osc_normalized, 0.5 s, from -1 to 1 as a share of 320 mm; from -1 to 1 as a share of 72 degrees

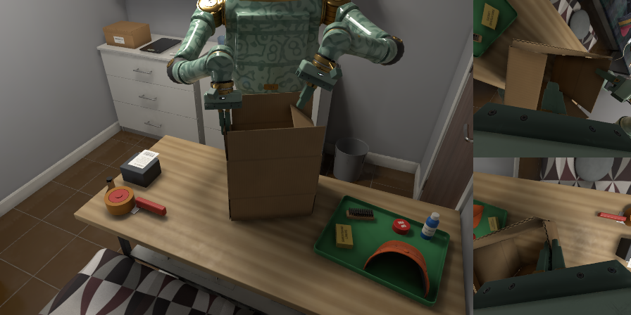R 554 -157 354, 25 5 -97, 0 -100 -5, 3. L 505 76 421, 17 -42 -89, 0 -90 43, 0. Base. Camera 1455 -68 919, -80 -5 -60, -5 100 -2

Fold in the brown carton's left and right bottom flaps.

[-0.007, -0.088, 0.000, 0.000, 0.000, -0.004, 1.00, 0.000, 0.000, 0.000, 0.000, 0.000, 0.000, 0.99, 0.000, 0.000, 0.000]
